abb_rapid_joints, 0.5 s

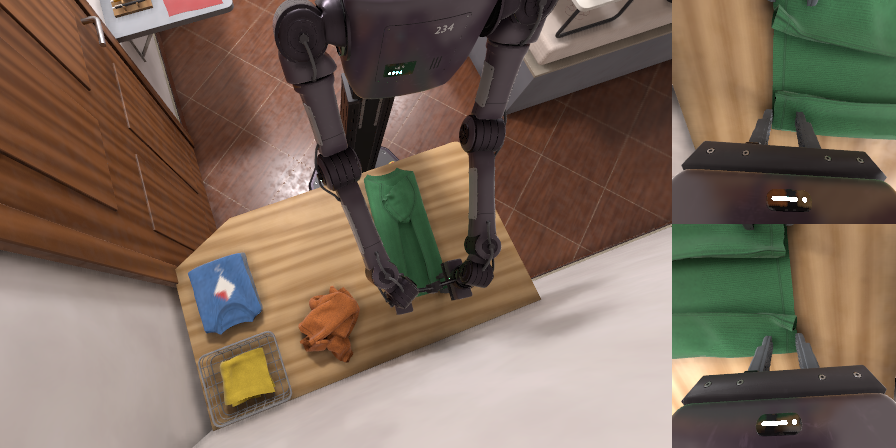R joints 35 -7 -12 34 -24 -66 -55, 573 -55 20, 0 14 -99, 100 1 0, 33. L joints 29 -6 -6 44 -15 -71 -67, 568 89 21, 0 -13 -99, -100 -1 0, 33. Torso joints 880. Base. Camera 607 -276 1159, -25 7 -96, 21 98 1
T_ROB_R: MoveAbsJ [35.3,-6.7,-11.9,34.2,-23.5,-66.2,-55.0], vmax, fine, tool0;
T_ROB_R: g_MoveTo 32.7;
T_ROB_L: MoveAbsJ [29.2,-6.4,-5.7,43.8,-15.1,-71.3,-67.0], vmax, fine, tool0;
T_ROB_L: g_MoveTo 33.0;
Set_torso [880.4];
Set_base [0.0,0.0,0.0];

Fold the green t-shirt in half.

T_ROB_R: MoveAbsJ [36.1,-6.9,-12.1,32.2,-22.9,-65.1,-55.6], vmax, fine, tool0;
T_ROB_R: g_MoveTo 31.7;
T_ROB_L: MoveAbsJ [29.5,-6.3,-5.8,42.4,-14.9,-70.3,-67.2], vmax, fine, tool0;
T_ROB_L: g_MoveTo 42.0;
Set_base [0.0,-0.2,0.0];
